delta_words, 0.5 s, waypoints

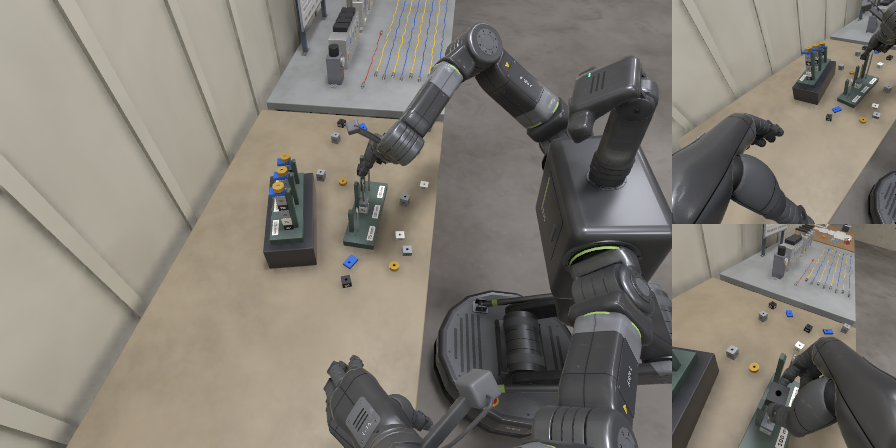R 17 683 744, -42 90 8, 19 0 98, 10, tips 15 27 124, 15 61 125, 7 45 63, -10 42 56, -22 42 51. L 24 536 150, 28 90 32, 76 0 -64, 96, tips 15 12 123, 21 -106 124, 4 -106 125, -13 -107 122, -28 -104 102. Base. Camera 871, -6 77 63, 100 8 0

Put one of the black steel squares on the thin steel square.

R right 1 down 32 near 1 cw 2 close 10t501515496i502486495m500499501r500500500l501500500 L left 1 away 1
